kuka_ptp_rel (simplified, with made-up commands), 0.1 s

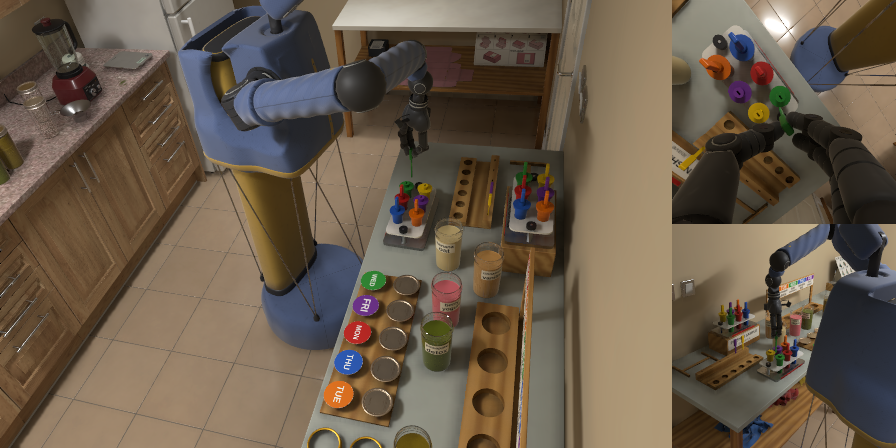R joints 116 17 -104 127 -68 22 50, 505 46 251, -11 -1 -99, -86 49 9, 5, tips 0 -10 176, 15 12 178, -15 23 178. Torso joints 697. Base. Camera 1188 -1379 1397, -44 59 -68, 86 50 -11

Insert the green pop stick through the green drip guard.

PTP_REL {A1 -0.23, A2 0.76, A3 -0.06, A4 0.79, A5 0.02, A6 -0.40, A7 1.23}
GRIP(0.0)
